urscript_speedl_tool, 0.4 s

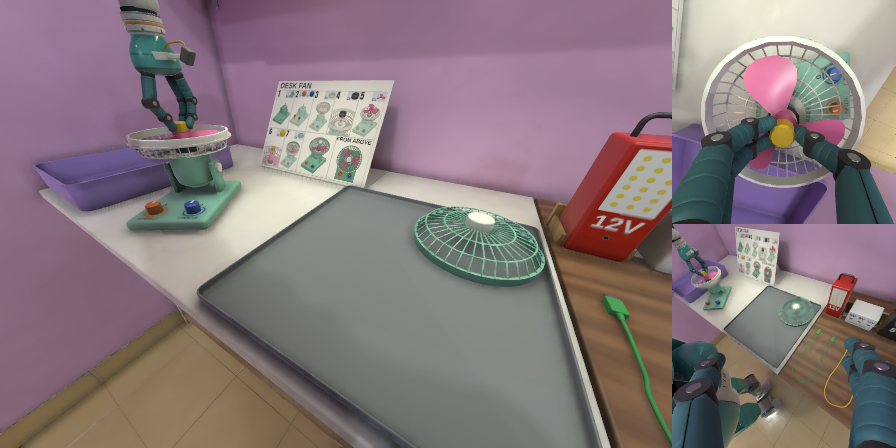R 275 -168 -85, -16 67 72, 99 11 12, 126, tips 0 -75 146, 12 74 147, -12 74 147. L -349 72 539, 0 100 1, -22 1 -98, 19, tips 0 19 146, 12 -16 146, -12 -18 147. Base. Head 46 32. Camera 258, 0 53 85, 100 0 0

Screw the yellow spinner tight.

speedl(in_tool([0.000, 0.000, 0.000, 0.00, 0.00, 0.00]), a=5) # right
rq_move(0) # right
set_thumb([0.000, 0.000, 0.000]) # right
set_index([0.000, 0.000, 0.000]) # right
set_middle([0.000, 0.000, 0.000]) # right
speedl(in_tool([0.000, 0.000, -0.001, -0.01, 0.02, -0.73]), a=5) # left
rq_move(198) # left
set_thumb([0.000, 0.023, 0.003]) # left
set_index([0.000, -0.022, 0.002]) # left
set_middle([0.000, -0.021, 0.002]) # left
set_base([0.000, 0.000, 0.000])
set_head([0.00, 0.00])
